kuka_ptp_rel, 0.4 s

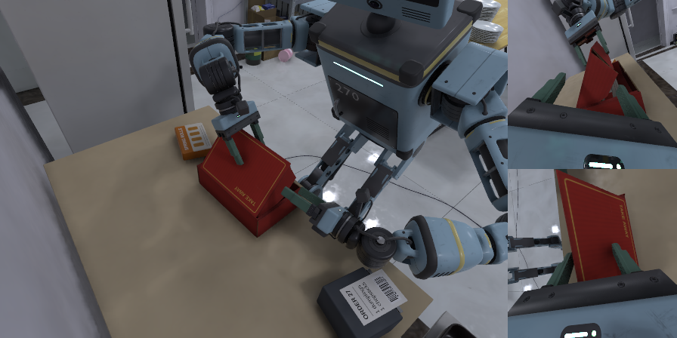R joints 119 28 -82 90 -71 75 -33, 527 -27 158, -12 49 -86, 99 8 -9, 70. L joints 83 58 -69 101 -9 41 36, 517 138 141, 15 -99 3, -76 -14 -63, 94. Torso joints 351. Base. Camera 906 440 684, -46 -55 -70, -79 62 3

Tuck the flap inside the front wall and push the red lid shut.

R: PTP_REL {A1 -1.00, A2 4.74, A3 -2.04, A4 12.34, A5 -11.09, A6 -8.37, A7 5.21}
R: GRIP(69.6)
